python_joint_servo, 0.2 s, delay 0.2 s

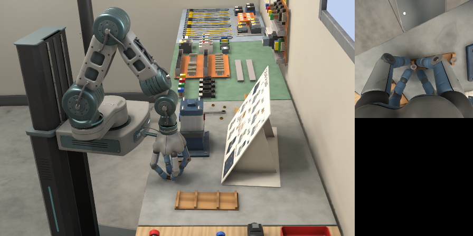R joints 90 -98 19 137 0 23 -25, 327 -126 825, 0 0 -100, 83 56 0, 31, tips 0 -25 157, 22 0 157, 0 24 157, -22 0 157. Torso joints 588. Base. Camera 767 -1436 1713, -27 86 -44, 96 27 -5
arm.servo_j([1.567, -1.716, 0.337, 2.392, -0.002, 0.409, -0.442])
arm.gripper.move(0.031)
arm.move_thumb(0.000, -0.025, 0.157)
arm.move_index(0.022, 0.000, 0.157)
arm.move_middle(0.000, 0.024, 0.157)
arm.move_ring(-0.022, 0.000, 0.157)
torso.move(0.588)
base.move(0.000, 0.000, 0.000)

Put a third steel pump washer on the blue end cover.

arm.gripper.move(0.041)
arm.move_thumb(0.000, -0.031, 0.157)
arm.move_index(-0.005, 0.000, 0.142)
arm.move_middle(0.000, 0.030, 0.157)
arm.move_ring(0.005, 0.000, 0.142)
